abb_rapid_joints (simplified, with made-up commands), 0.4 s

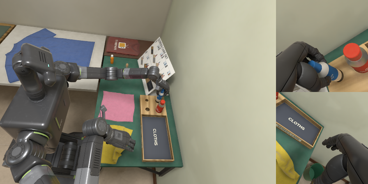R joints 112 47 -83 135 -105 94 -94, 384 -134 255, 0 0 -100, 100 0 0, 96, tips 15 -12 123, 21 106 124, 4 106 125, -13 107 122, -28 104 102. L joints 67 27 -34 68 35 -80 20, 678 277 140, 0 0 -100, -100 -5 0, 29, tips 16 -22 124, 22 -67 126, 4 -67 126, -12 -60 122, -28 -62 109. Torso joints 262. Base. Camera 348 -402 1002, 14 61 -78, 99 -3 15
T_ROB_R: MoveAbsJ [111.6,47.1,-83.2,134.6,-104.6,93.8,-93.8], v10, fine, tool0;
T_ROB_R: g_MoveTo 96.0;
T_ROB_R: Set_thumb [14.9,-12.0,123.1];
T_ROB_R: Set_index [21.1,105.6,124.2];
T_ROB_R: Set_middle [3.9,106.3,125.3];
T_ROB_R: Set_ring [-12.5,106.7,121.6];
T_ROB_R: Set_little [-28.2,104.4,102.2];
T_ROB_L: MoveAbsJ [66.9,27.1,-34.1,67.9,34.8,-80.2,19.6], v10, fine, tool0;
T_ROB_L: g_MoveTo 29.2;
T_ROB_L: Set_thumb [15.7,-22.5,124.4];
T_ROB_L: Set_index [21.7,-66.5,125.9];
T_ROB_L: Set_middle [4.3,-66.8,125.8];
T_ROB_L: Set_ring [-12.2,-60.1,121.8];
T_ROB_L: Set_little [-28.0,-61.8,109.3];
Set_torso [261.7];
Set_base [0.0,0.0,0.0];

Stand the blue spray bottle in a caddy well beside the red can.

T_ROB_L: MoveAbsJ [64.9,27.6,-34.0,69.5,34.1,-78.5,20.3], v20, fine, tool0;
T_ROB_L: g_MoveTo 14.7;
T_ROB_L: Set_thumb [17.7,-42.5,119.3];
T_ROB_L: Set_index [20.8,-54.2,122.6];
T_ROB_L: Set_middle [4.6,-59.3,123.3];
T_ROB_L: Set_ring [-12.2,-60.0,121.8];
